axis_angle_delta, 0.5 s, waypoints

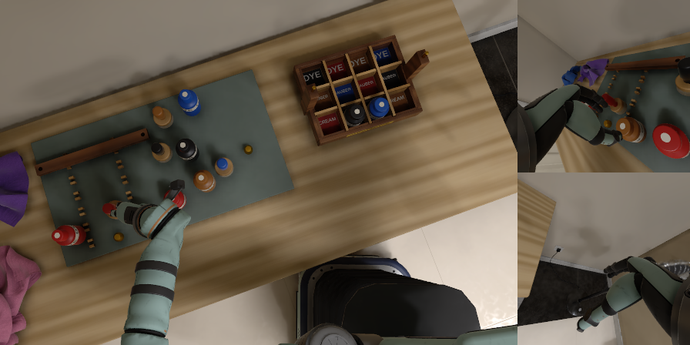R 418 -404 1053, 0 0 -100, 96 -30 0, 81, tips 13 -10 103, 18 89 104, 3 90 105. L 353 615 931, 1 -1 -100, -14 -99 1, 46, tips 13 -10 104, 18 -69 105, 3 -69 105. Base. Camera 315 357 1978, 12 0 -99, 1 -100 0

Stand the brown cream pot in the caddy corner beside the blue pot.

right position: 0.0 0.0 0.0; rotation: 0.75 0.66 0.03 0.1
left position: -0.1 0.1 -4.2; rotation: 0.44 0.09 0.89 1.6; gripper: 4.7; thumb: -0.1 0.0 0.0; index: 0.0 0.0 0.0; middle: 0.0 0.0 0.0
base: 0.0 0.0 0.0
